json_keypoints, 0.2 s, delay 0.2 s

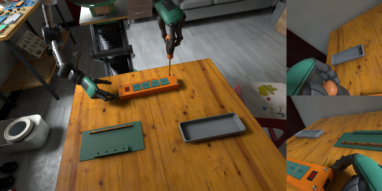R 460 -1 725, -18 77 -62, 97 22 -1, 84, tips 15 -3 124, 23 96 125, 6 96 125, -10 41 62, -22 40 56. L 469 275 933, -1 6 -100, -90 -43 -2, 24, tips 14 -27 124, 23 -65 125, 6 -67 126, -10 -43 56, -21 -38 54. Base. Camera 961 143 1237, -64 0 -77, 13 99 -10
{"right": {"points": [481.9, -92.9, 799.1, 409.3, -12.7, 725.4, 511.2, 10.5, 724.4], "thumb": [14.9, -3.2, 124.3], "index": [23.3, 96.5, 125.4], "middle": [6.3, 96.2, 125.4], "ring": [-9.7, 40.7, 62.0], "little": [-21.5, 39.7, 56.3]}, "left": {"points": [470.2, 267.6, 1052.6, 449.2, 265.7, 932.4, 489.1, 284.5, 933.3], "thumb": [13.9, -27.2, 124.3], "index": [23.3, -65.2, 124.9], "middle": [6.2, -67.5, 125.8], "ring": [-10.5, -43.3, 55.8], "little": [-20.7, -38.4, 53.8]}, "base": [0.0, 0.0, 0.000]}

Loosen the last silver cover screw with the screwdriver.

{"right": {"points": [442.8, -94.2, 832.9, 376.5, -34.9, 736.7, 479.7, -16.6, 734.0], "index": [23.4, 96.6, 125.4], "middle": [6.3, 96.1, 125.3], "ring": [-9.7, 40.2, 66.4], "little": [-21.1, 39.3, 59.2]}, "left": {"points": [454.3, 250.9, 1052.7, 443.8, 259.7, 932.6, 471.6, 250.3, 933.1], "thumb": [16.9, -54.4, 115.1], "index": [21.6, -53.6, 120.9], "middle": [5.7, -52.2, 119.9], "ring": [-10.6, -43.4, 55.5], "little": [-19.8, -38.4, 54.0]}, "base": [-0.1, -0.1, 0.000]}
